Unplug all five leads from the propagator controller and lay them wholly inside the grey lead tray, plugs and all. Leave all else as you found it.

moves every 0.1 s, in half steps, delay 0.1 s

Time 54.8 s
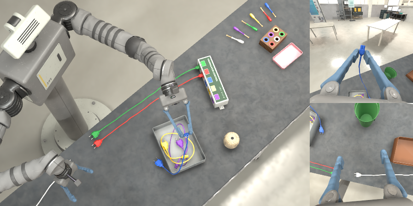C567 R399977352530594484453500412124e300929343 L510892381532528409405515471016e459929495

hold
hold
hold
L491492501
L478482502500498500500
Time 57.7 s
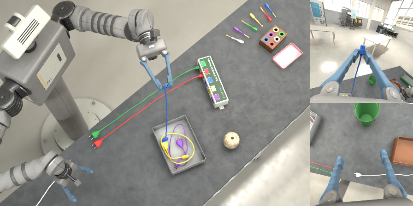C567 R399977352530594484453500412124e300929343 L495844409532515407406495467016e461909505

L575574562519496500500
L570578549521496496500
L560580522520498495500
L550580490517498497500
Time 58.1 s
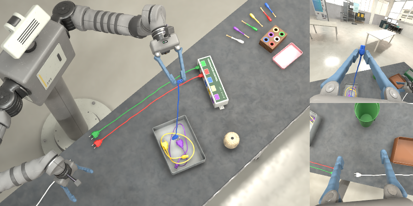C567 R399977352530594484453500412124e300929343 L506856417534524409406499465016e465913512

L537576449509500499500
L526574416502500499500
L520574394496502498500
L518572388492504495500
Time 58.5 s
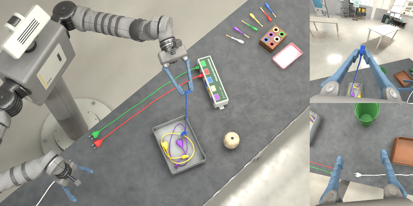C567 R399977352530594484453500412124e300929343 L511867407534527410406501465016e464918507

L520574394489506493500
L522572405487508489500
L523572418484510486500
L527568432485510483500
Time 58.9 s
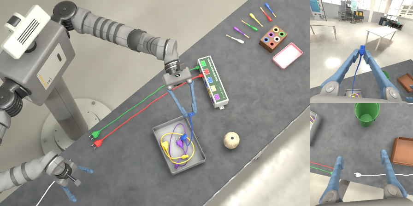C567 R399977352530594484453500412124e300929343 L514879391531521407405503469016e461926499

L526560447487510482500
L522550459488508484500
L515538470490506487500
L511526479493504493500
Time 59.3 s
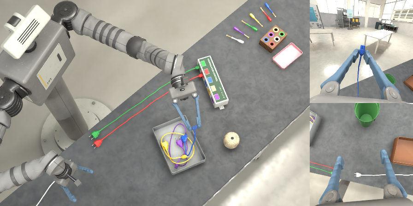C567 R399977352530594484453500412124e300929343 L518888384528512405404510473016e460934496

hold
L504506495499502498500
hold
L500502500
